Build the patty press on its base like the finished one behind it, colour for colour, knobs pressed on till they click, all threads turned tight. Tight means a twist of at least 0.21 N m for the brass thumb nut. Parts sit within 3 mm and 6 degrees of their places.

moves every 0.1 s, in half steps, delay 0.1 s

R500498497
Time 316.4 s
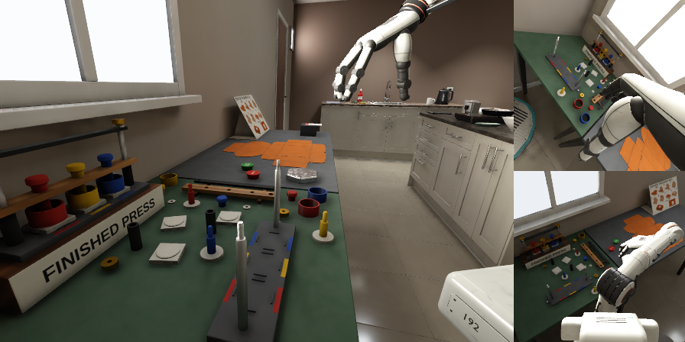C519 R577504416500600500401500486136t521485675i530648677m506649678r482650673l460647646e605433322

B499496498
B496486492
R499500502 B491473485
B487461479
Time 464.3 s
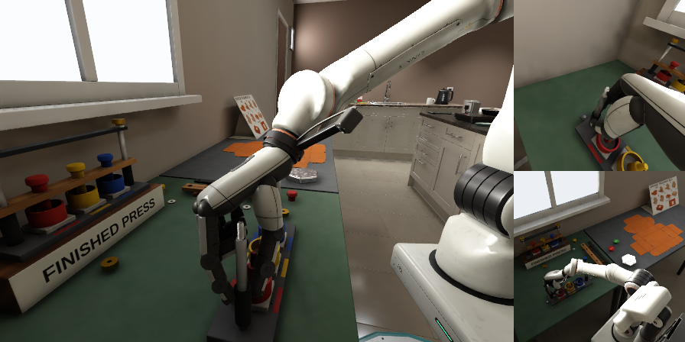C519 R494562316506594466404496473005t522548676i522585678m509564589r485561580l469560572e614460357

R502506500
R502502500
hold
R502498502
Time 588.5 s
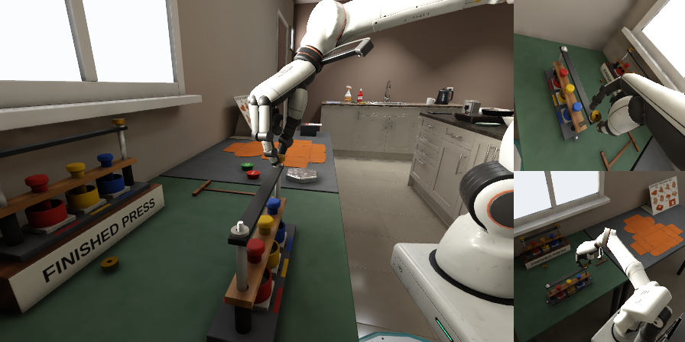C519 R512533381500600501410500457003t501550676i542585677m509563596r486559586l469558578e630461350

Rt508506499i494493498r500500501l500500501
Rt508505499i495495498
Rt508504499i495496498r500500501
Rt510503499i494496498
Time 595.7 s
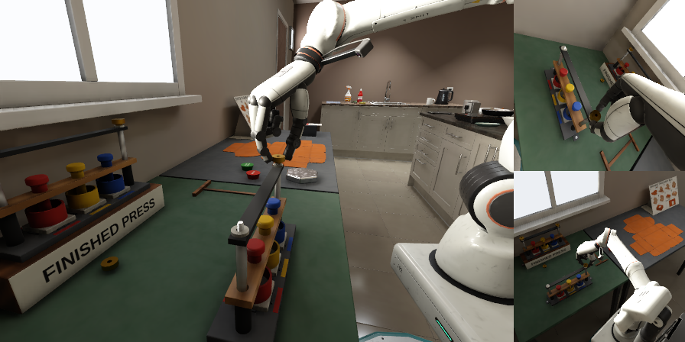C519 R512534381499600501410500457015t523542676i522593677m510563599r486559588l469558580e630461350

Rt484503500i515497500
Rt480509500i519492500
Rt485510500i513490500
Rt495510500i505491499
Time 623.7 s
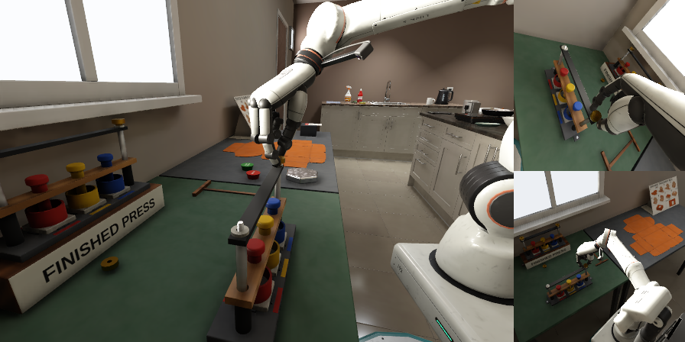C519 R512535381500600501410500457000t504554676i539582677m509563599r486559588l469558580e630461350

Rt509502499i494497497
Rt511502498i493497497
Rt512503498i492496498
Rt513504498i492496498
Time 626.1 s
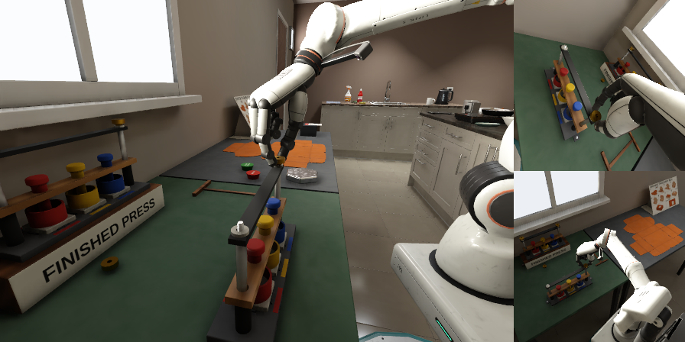C519 R511535381499600501410500457005t509548676i533586677m509563599r486559588l469558580e630461350

Rt513507498i493494498
Rt511508497
Rt506499500i497502500
Rt504496500i499505500
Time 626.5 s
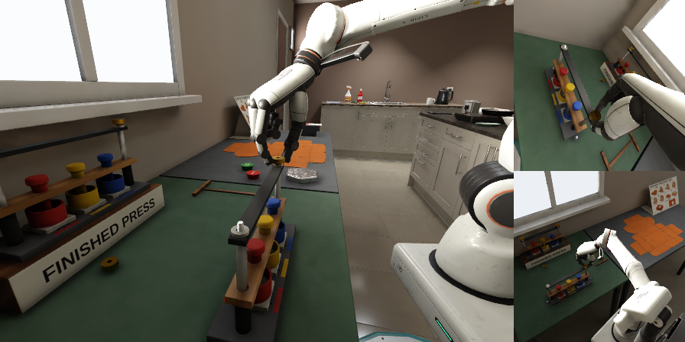C519 R511535381499600501410500457010t521544676i522589677m509563599r486559588l469558580e630461350

Rt502496500i499506500
Rt496497500i503504500
Rt487501500i512499500
Rt481506500i518493500
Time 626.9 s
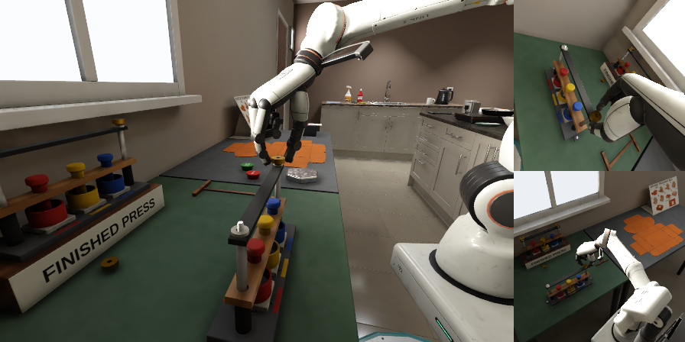C519 R512535381499600501410500457018t521540676i524595677m509563599r486559588l469558580e630461350

Rt482510500i517490500
Rt491510499i508491499
Rt500510499i499491499
Rt507510499i495491498
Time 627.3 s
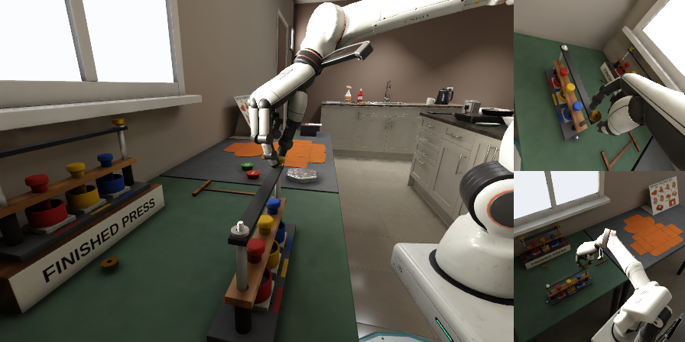C519 R512535381500600501410500457002t501550676i542585677m509563599r486559588l469558580e630461350

Rt508506500i495493499
Rt507504500
Rt508503499i495496498
Rt509503499i494496498
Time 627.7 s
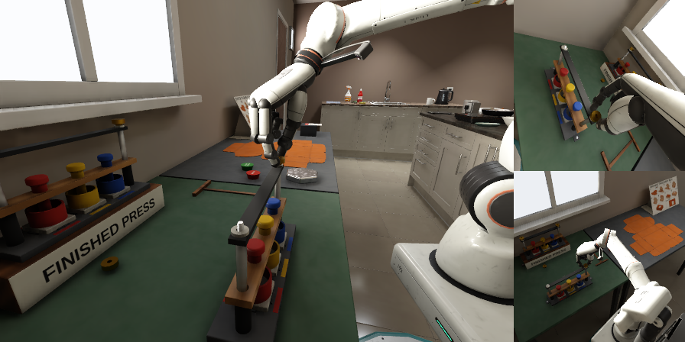C519 R511535381499600501410500457000t505553676i539583677m509563599r486559588l469558580e630461350

Rt510502499i492497498
Rt512503498i492497497
Rt513504498i491496497
Rt513506498i492495498
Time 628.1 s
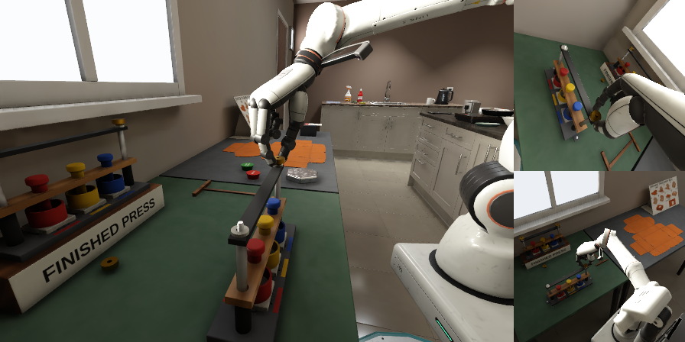C519 R511535381499600501410500457007t512547676i530588677m509563599r486559588l469558580e630461350

Rt511507498i494494498
Rt506499500i496502501
Rt504497499i498504500
Rt503496499i499506500
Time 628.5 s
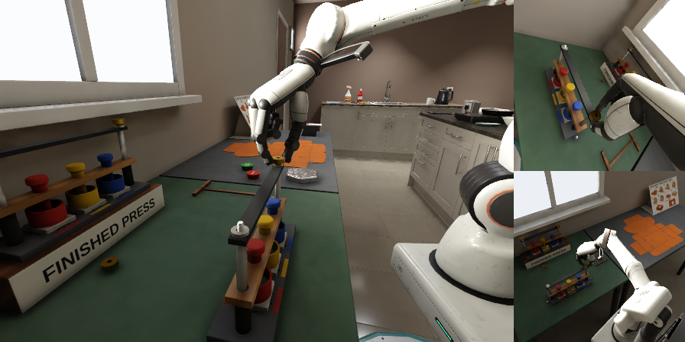C519 R512535381500600501410500457011t521544677i522589677m509563599r486559588l469558580e630461350

Rt499497500i501504500
Rt490499500i508501500
Rt482504500i516496500
Rt480509500i518492500
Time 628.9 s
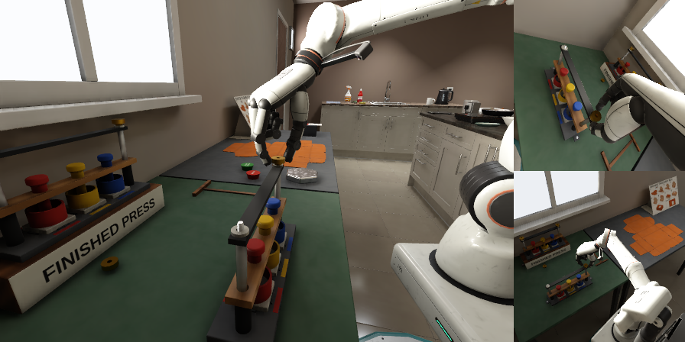C519 R512535381500600501410500457017t520540676i524594677m509563599r486559588l469558580e630461350

Rt487510500i512491500
Rt497510500i503491499
Rt505510499i496490498
Rt508509499i495491498
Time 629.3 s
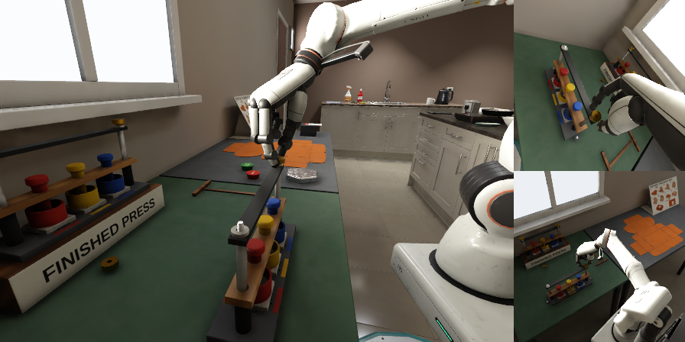C519 R512535381500600501410500457000t502552676i541583677m509563599r486559588l469558580e630461350

Rt508504500i496495499
Rt508503500i496496499
Rt509502499i495497498
Rt510502499i493497498
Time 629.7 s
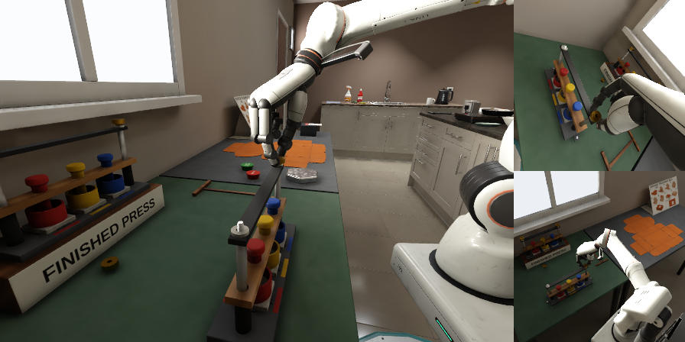C519 R511535381499600501410500457000t505552676i538583677m509563599r486559588l469558580e630461350

Rt512502499i492497498
R502500500t514504499i492497498
Rt515505498i492495498
Rt514507498i493494498
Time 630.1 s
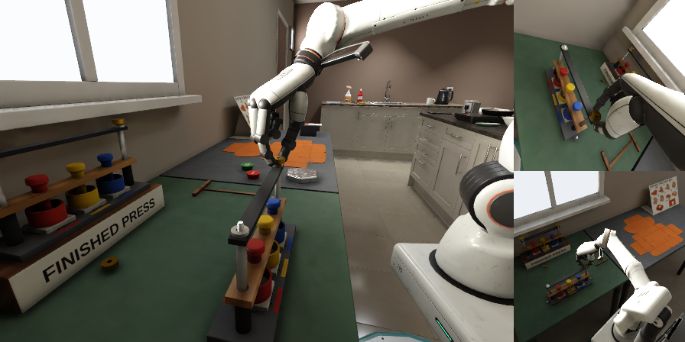C519 R511535381499600501410500457007t511547676i530588677m509563599r486559588l469558580e630461350

Rt512508498
Rt507498500i497503500
Rt506495500i499506500
Rt504495500i499506500
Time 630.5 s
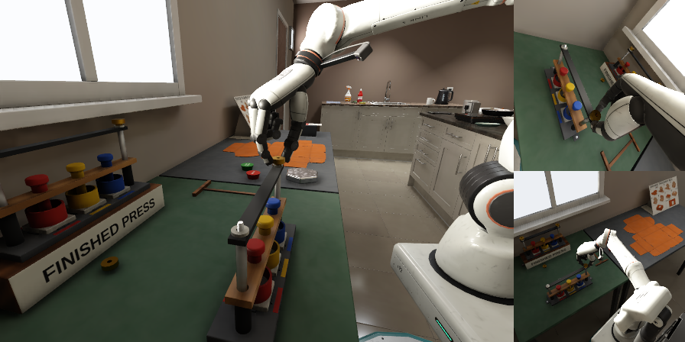C519 R511535381499600501410500457012t520543676i522590677m509563599r486559588l469558580e630461350

Rt495498500i505503500
Rt485502500i513498500
Rt480507500i518493500
Rt484510500i516491500
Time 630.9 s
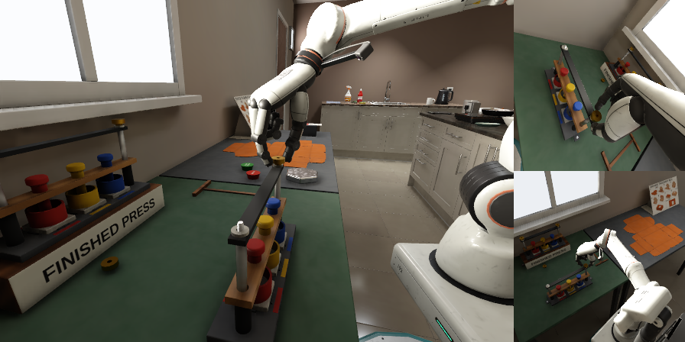C519 R512535381499600501410500457016t512541677i531593677m509563599r486559588l469558580e630461350

Rt493510499i507491499
Rt503510499i499491498
Rt507510499i494490498
Rt508506500i495493499
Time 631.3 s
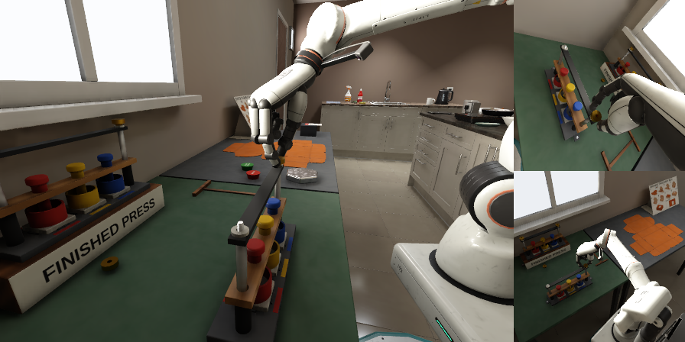C519 R512535381500600501410500457000t503553676i541583676m509563599r486559588l469558580e630461350

Rt507504500i495495499
Rt509503499i495496498
Rt511503499i494497498
Rt513502499i493497498
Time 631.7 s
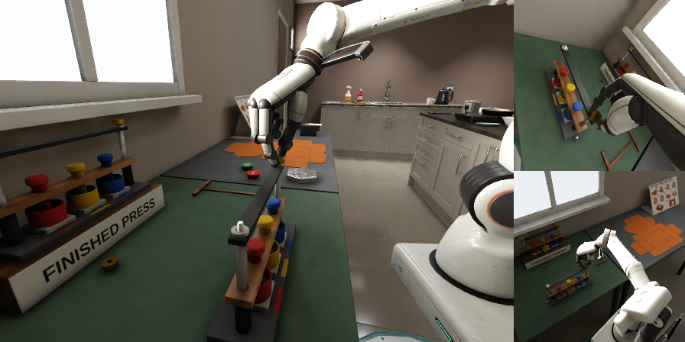C519 R512535381499600501410500457000t504552676i537583677m509563599r486559588l469558580e630461350

Rt514503499i491497498
Rt514504498i491496497
Rt514505498i492495497
Rt514507498i495494498
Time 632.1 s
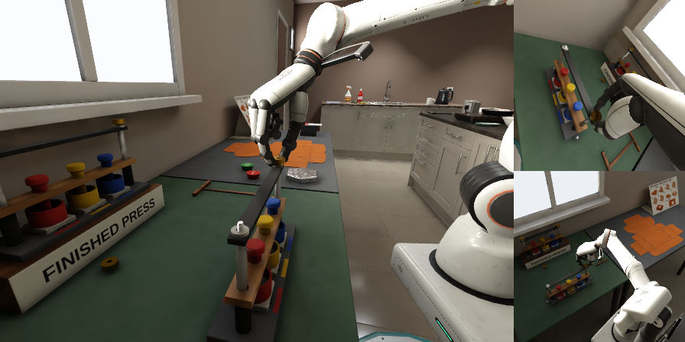C519 R512535381500600501410500457008t513546676i527588677m509563599r486559588l469558580e630461350

Rt509507498
Rt507503499i499498499
Rt505497500i498504500
Rt505495500i498506500
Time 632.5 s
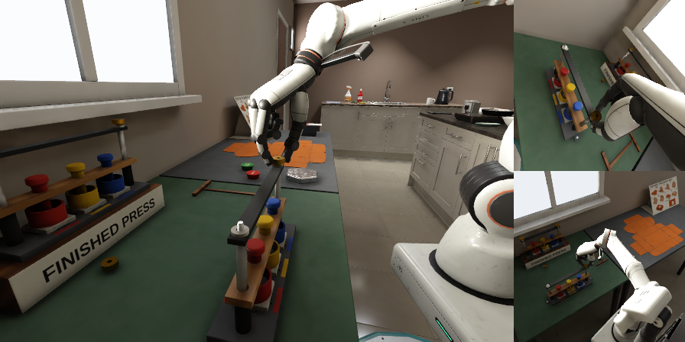C519 R512535381499600501410500457011t519544676i523590677m509563599r486559588l469558580e630461350

hold
Rt501498500
Rt499499500i501501500
hold
R500500500t499500500i500499500m500500501
Rt499499501i499499501m499499505r500500503l500499502
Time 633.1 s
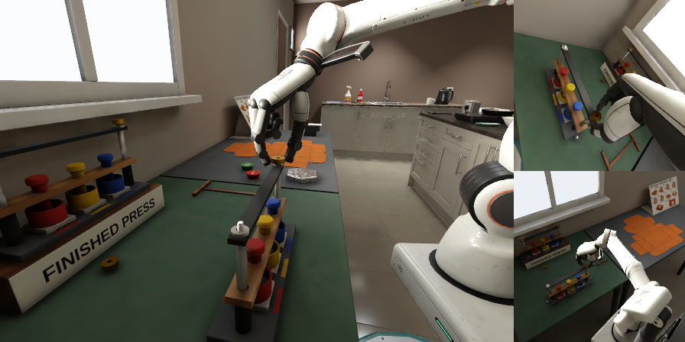C519 R512535381499600501410500457018t522540676i522595677m509563599r486559588l469558580e630461350

Rm499498506r500498505l501498504
Ri499502501m499499505l501498504
Rt500505500i500496500r500499503
Rt500506500i500495500l500500501
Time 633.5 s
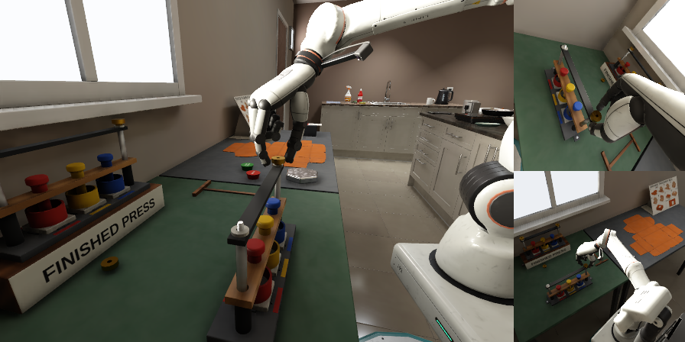C519 R512535381500600501410500457019t522539677i521596678m509561605r486557593l470555584e630461350

Rt500506500
Rt499500500i500495500
Ri500495500
Rt500502499i500499499
Rt501512497i501491497m500500499r500500499l500500499
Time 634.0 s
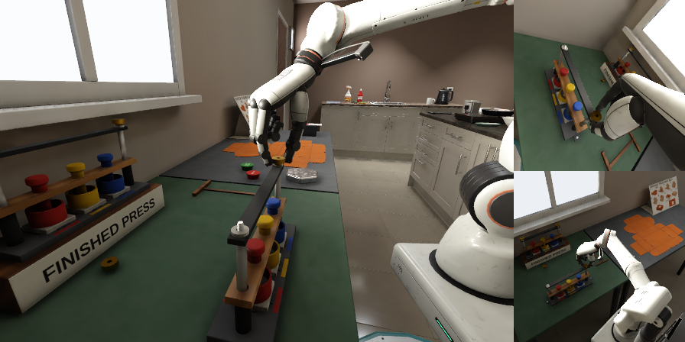C519 R512535381499600501410500457013t521542677i522591679m509561605r486557594l470555584e630461350

Rt502524493i503480493m500500496r500500496l501500496
Rt503527491i504476492l501501496
Rt502518495i502484495m500500495r500500496l502501496
Rt502514496i502488496m500500495r500500496l501501496
Rr500500496
